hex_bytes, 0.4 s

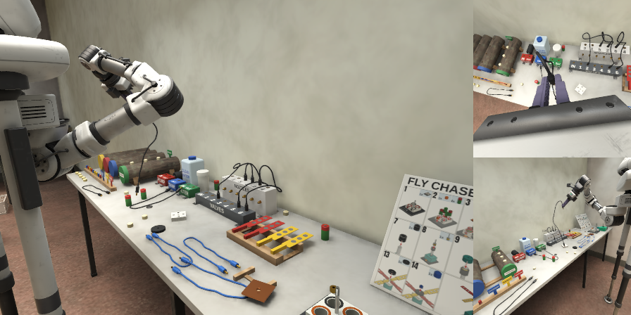R -394 37 1198, 35 70 63, 88 0 -48, 13. Base. Camera 504, -1 22 98, 100 4 0

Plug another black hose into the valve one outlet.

78980B79E800800800FFF800800800
